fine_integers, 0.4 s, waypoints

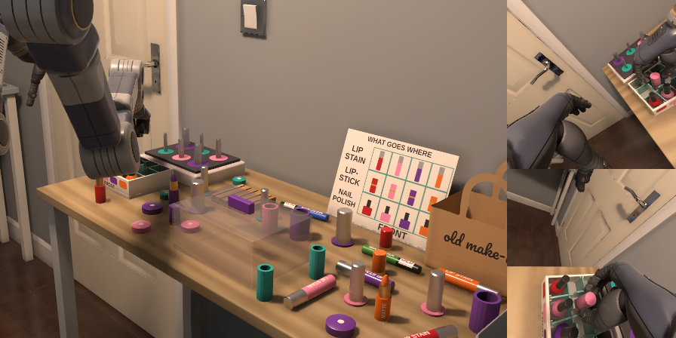R 467 192 85, -1 3 -100, 64 77 2, 27, tips 15 26 124, 24 68 126, 6 68 125, -10 41 62, -22 40 56. L 382 379 192, 0 0 -100, -100 0 0, 96, tips 15 12 123, 21 -106 124, 4 -106 125, -13 -107 122, -28 -104 102. Base. Camera -341 -1016 539, 68 65 -33, 70 -72 2
46677,19183,8466,-10658,-29360,-419,2707,1480,2599,12439,2379,6843,12558,588,6770,12547,-1027,4066,6234,-2224,3987,5566,38217,37893,19169,22206,-22204,-24,9600,1505,1198,12309,2111,-10565,12424,401,-10619,12530,-1255,-10690,12154,-2815,-10436,10223,0,0,0

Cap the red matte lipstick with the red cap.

46670,19179,8850,-10658,-29362,-420,2691,1493,2634,12448,2379,6753,12555,585,6779,12568,-1027,4072,6581,-2112,3978,5884,38211,37886,19169,22206,-22204,-29,9600,1503,1198,12309,2112,-10565,12424,401,-10619,12530,-1256,-10690,12154,-2816,-10436,10223,0,-1,0
